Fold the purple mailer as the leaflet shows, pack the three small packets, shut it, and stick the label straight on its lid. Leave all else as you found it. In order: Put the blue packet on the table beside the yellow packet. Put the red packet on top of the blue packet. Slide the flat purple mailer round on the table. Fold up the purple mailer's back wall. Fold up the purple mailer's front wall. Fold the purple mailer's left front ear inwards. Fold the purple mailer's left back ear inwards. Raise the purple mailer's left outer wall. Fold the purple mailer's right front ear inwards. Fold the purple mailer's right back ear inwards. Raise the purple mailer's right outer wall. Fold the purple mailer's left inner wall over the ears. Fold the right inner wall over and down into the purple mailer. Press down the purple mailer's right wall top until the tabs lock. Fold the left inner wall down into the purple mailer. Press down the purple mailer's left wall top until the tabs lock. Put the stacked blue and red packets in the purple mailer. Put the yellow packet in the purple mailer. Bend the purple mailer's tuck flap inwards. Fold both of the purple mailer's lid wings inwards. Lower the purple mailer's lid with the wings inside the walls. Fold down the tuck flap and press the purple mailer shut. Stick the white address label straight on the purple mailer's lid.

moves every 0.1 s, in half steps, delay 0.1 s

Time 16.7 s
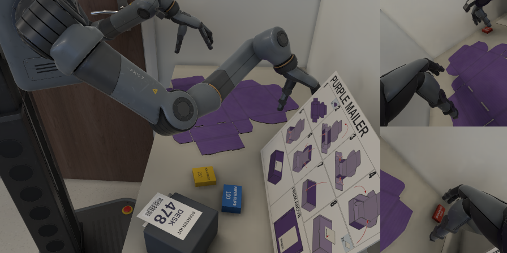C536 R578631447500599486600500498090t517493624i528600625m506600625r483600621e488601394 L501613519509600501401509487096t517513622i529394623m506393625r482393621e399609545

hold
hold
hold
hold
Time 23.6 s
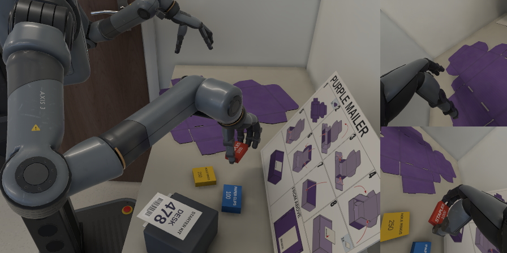C536 R528633400512599493548500588059t517506624i527582625m506582624r485576621e440588330 L501613519509600501401509487096t517513622i529394623m506393625r482393621e399609545

R488500445500464500500
R490500444501464502500
R489500443501466502500
R487498443500478500500
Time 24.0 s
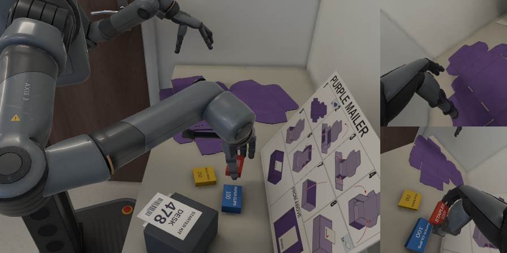C536 R526633387514599497523500597059t517506624i527582625m506582624r485576621e437581327 L501613519509600501401509487096t517513622i529394623m506393625r482393621e399609545

R489498449
R493500468
hold
hold
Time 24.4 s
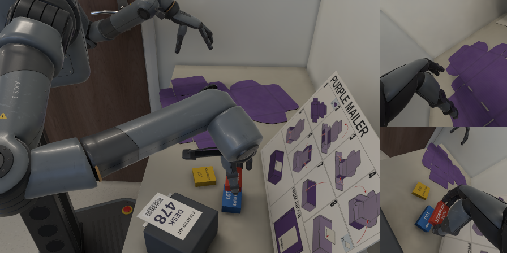C536 R524633377515599498513500599059t517506624i527582625m506582624r485576621e433580326 L501613519509600501401509487096t517513622i529394623m506393625r482393621e399609545

hold
hold
hold
R497498499
hold
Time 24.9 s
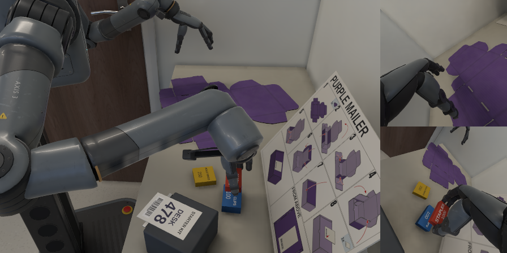C536 R524633377514599498513500599059t517506624i527582625m506582624r485576621e433580326 L501613519509600501401509487096t517513622i529394623m506393625r482393621e399609545

R498500501
hold
hold
R500498500500498500500
R501508502
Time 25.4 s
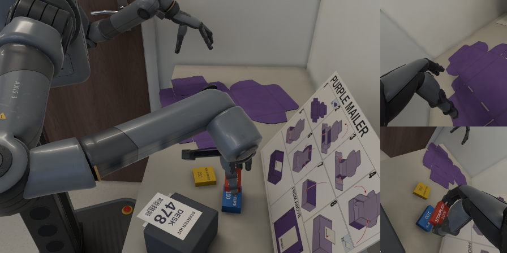C536 R523633377514599498513500599059t517506624i527582625m506582624r485576621e433580326 L501613519509600501401509487096t517513622i529394623m506393625r482393621e399609545

R505528502
R505540502
R505542502
R503540503
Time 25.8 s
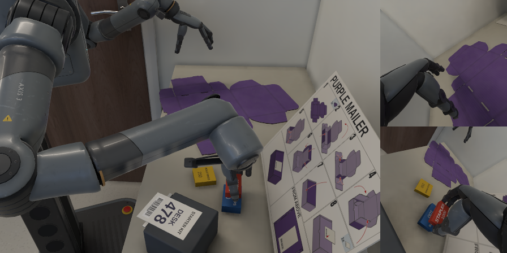C536 R524640377514599498512500599059t517506624i527582625m506582624r485576621e434581327 L501613519509600501401509487096t517513622i529394623m506393625r482393621e399609545

R500534500
R500520500
R500508500
hold
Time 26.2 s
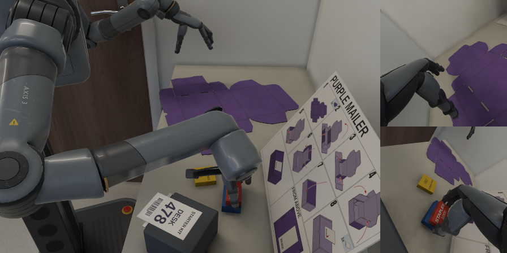C536 R524646378514599498512500599059t517506624i527582625m506582624r485576621e434584328 L501613519509600501401509487096t517513622i529394623m506393625r482393621e399609545

hold
Rt500505500i500497500m500498500
Rt500501500i500500501m500500501
Rt500499500i500501500m500501500r500501500
Rt500499500i500502500m500502500r500502500
Rt500498500i500502499m500502499r500503500
Rt500497500i500503500m500503500r500504500
Rt500492500i501510500m500510500r499512500
Rt500495500i501509500r499516500
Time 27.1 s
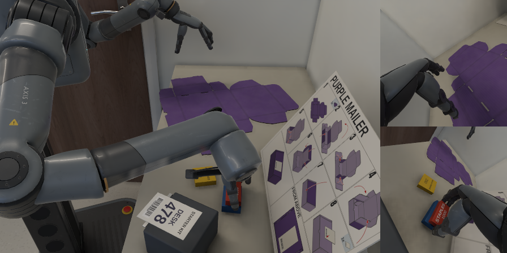C536 R524646378514599498512500599065t517503624i527585625m506585624r485579621e434584328 L501613519509600501401509487096t517513622i529394623m506393625r482393621e399609545

Rt500498500
hold
R501476502
R501436504t500501500
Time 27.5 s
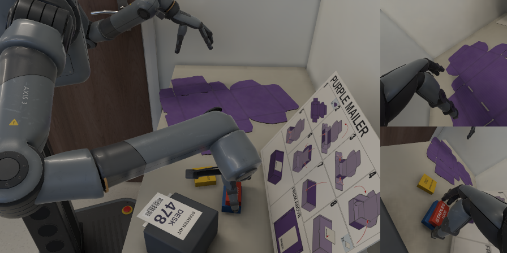C536 R524646378514599498512500599079t516498624i528594625m506594625r483594621e434584328 L501613519509600501401509487096t517513622i529394623m506393625r482393621e399609545

R502420525e511472488
R507432557
R511452581501506502500
R515472592503514503500
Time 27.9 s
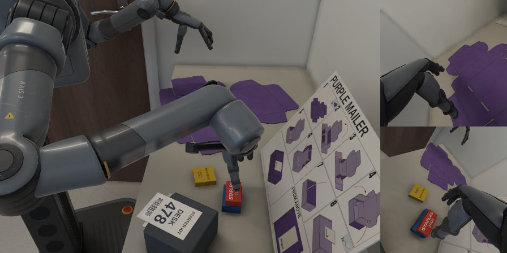C536 R525632384514599498512500599078t517499624i528594625m506594625r483594621e437580326 L501613519509600501401509487096t517513622i529394623m506393625r482393621e399610545

R514482597505520502500
R515482599506524500500
R515482599508526499500
R515482599509526501500
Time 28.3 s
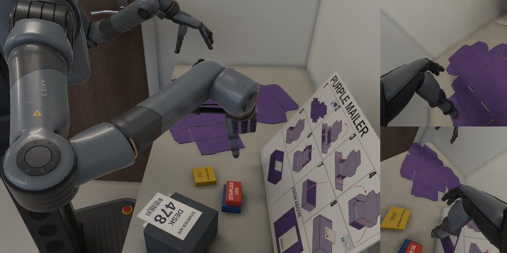C536 R528626405512599499526498597078t517499624i528594625m506594625r483594621e448581328 L501613519509600501401509487096t517513622i529394623m506393625r482393621e399610545

R515482599509526501500e548544541
R515482600509528501500e549552551
R515482599509528501500e550552559
R515482599509526501500e550552567
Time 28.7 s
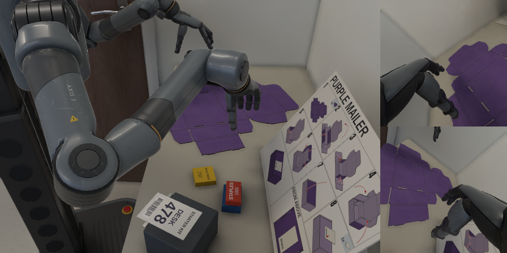C536 R532622427510599503545493589078t517499624i528594625m506594625r483594621e459589337 L501613519509600501401509487096t517513622i529394623m506393625r482393621e399609545

R515482599509526501500
R515482599509526501500
R515482599507526502500
R515482599507528502500
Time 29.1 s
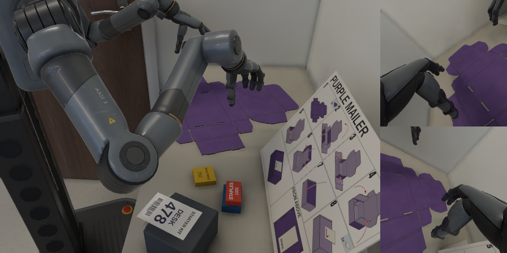C536 R535618449510599507562489578078t517499624i528594625m506594624r483594621e471599353 L501613519509600501401509487096t517513622i529394623m506393625r482393621e399609545

R511486575506522500500
R503494535
hold
hold
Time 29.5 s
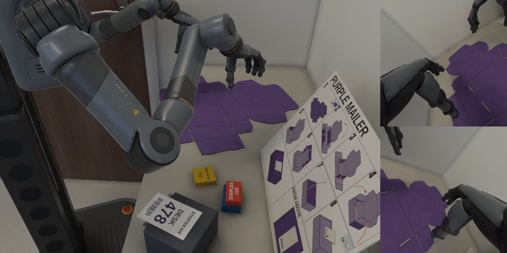C536 R537615466510599509573487567078t517499624i528594625m506594624r483594621e478603368 L501613519509600501401509487096t517513622i529394623m506393625r482393621e399609545

hold
hold
hold
R502500499
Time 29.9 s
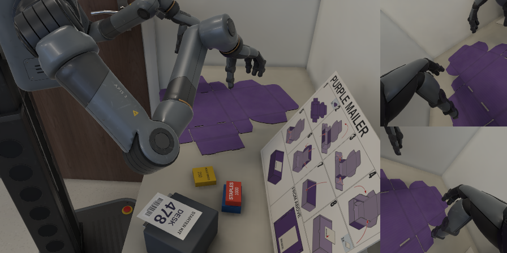C536 R537615465510599509573486567078t517499624i528594625m506594624r483594621e478603368 L501613519509600501401509487096t517513622i529394623m506393625r482393621e399609545

hold
hold
hold
B499500500
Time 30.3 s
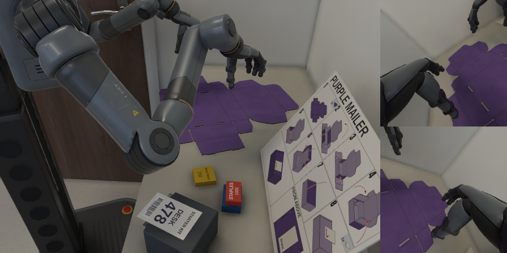C536 R538615465510599509573486567078t517499624i528594625m506594624r483594621e478603368 L501613519509600501401509487096t517513622i529394623m506393625r482393621e399609545

B491500496
B476500490
B461501484
B452501480
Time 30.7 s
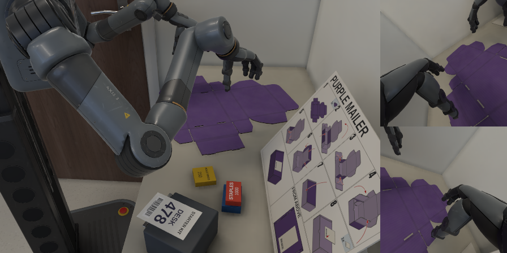C536 R533616461509599509574487566078t517499624i528594625m506594624r483594621e473603365 L497614516508600501401508488096t517513622i529394623m506393625r482393621e395609544

B450501480
B455501483
B466501487
B482500493
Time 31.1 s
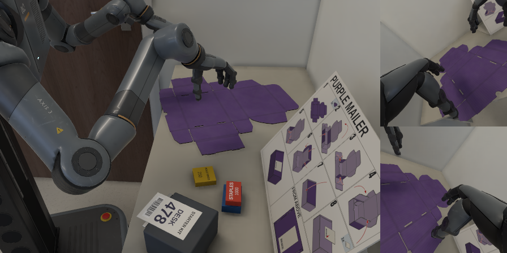C536 R512615446511599509578486561078t517499624i528594625m506594624r483594621e448603355 L480613503509600501401509494096t517513622i529394623m506393625r482393621e381609538

B494500494
B495500483
B489501464
R496496495 L496496495 B482501446
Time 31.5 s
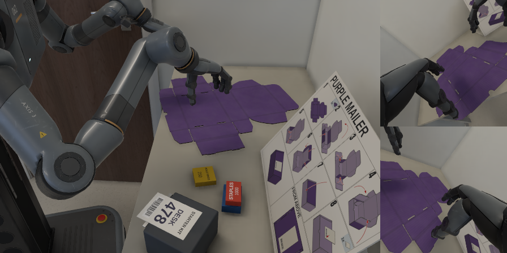C536 R509616441511599508580487558078t517499624i528594625m506594624r483594621e440603351 L480614499508600500400508498096t517513622i529394623m506393625r482393621e379609536

B479501438
R494496494 L496496495 B478501437
B479501440
B482501449
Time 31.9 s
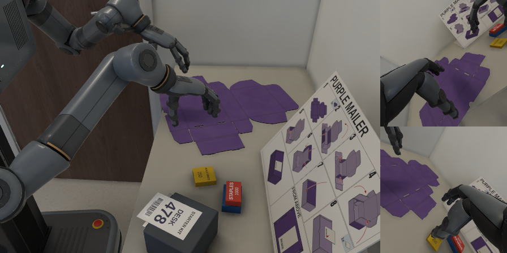C536 R498615412512599506590486542078t517499624i528594625m506594624r483594621e416603339 L480613474509600499402509517096t517513622i529394623m506393625r482393621e389609532

B487501463
R501500502 B493500481
R503502503 L501502502
R506502506 L502502506
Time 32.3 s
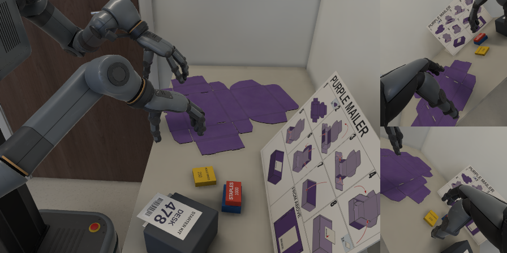C536 R490615398513599505593486533078t517499624i528594625m506594624r483594621e397603333 L478613462509600498404509527096t517513622i529394623m506393625r482393621e395609527

hold
L500500500
hold
R497500499
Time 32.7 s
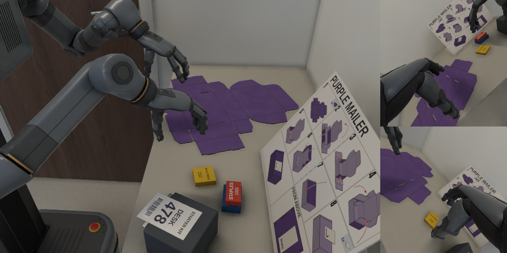C536 R491615400513599505593486534078t517499624i528594625m506594624r483594621e399603333 L479613464508600498404509526096t517513622i529394623m506393625r482393621e394609528

hold
hold
hold
hold
Lt505497501i500498499m500499500
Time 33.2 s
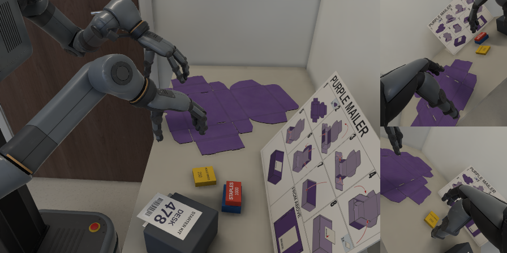C536 R491615400513599505593486534078t517499624i528594625m506594624r483594621e398603333 L479613463508600498404509526096t517513622i529394623m506393625r482393621e394609528

Lt534477502i501491496m500492499r500497499
Lt557447490i503475485m500480496r499488495
Lt553420470i504466476m500466486r498476488
Lt517411454i503472477m500469484r497473484
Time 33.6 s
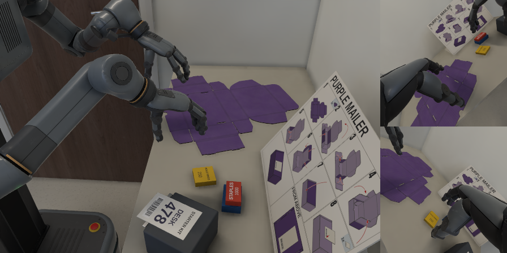C536 R491615400513599505593486534078t517499624i528594625m506594624r483594621e398603333 L479613463508600498404509526091t550492624i530386620m506384624r482389620e395609528

Lt488433461i502485485m500480486r497476482
Lt478464479m500490491
Lt489491496i500500499m500497497
Lt493502506i500502502m500518511r501508507
